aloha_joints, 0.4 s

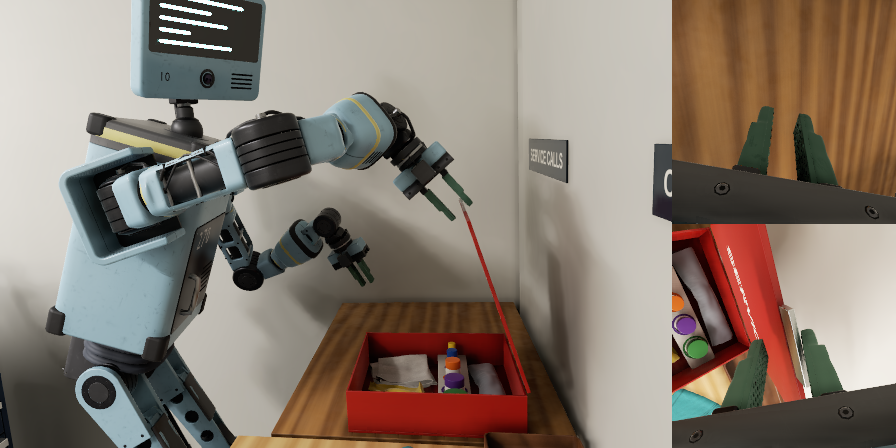R joints 125 35 -94 95 65 -80 -19, 635 -190 1147, 64 -10 -76, 75 -12 65, 31. L joints 27 26 -7 124 18 -98 86, 466 319 877, 49 7 -87, 81 -40 43, 20. Torso joints 462. Base. Camera 429 -1178 1285, -3 99 -16, 100 2 -6
[0.467, 0.461, -0.114, 2.166, 0.307, -1.709, 1.494, 0.18, 2.183, 0.614, -1.632, 1.660, 1.138, -1.393, -0.330, 0.28, 0.462, 0.000, 0.000, 0.000]

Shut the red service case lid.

[0.466, 0.461, -0.114, 2.164, 0.307, -1.708, 1.494, 0.18, 2.171, 0.673, -1.639, 1.872, 1.091, -1.447, -0.182, 0.28, 0.462, 0.000, 0.000, 0.000]
